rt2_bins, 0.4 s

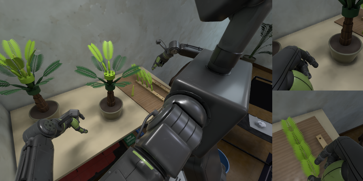R 398 -366 238, 24 45 -86, 48 -83 -29, 13, tips 15 27 124, 15 67 126, 7 43 74, -10 40 66, -21 40 59. L 395 252 208, -23 -44 -87, -88 47 -1, 40, tips 15 -9 124, 15 -85 125, 7 -43 74, -10 -40 66, -21 -39 59. Base. Camera 28 416 745, 40 -64 -66, -80 -60 9

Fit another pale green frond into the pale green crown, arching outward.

0 106 122 55 96 162 106 220 128 128 128 128 128 128 128 128 128 128 128 128 128 128 128 128 128 128 128 128 128 148 128 128 128 128 128 128 128 128 128 128 128 128 128 128 128 128 128 128
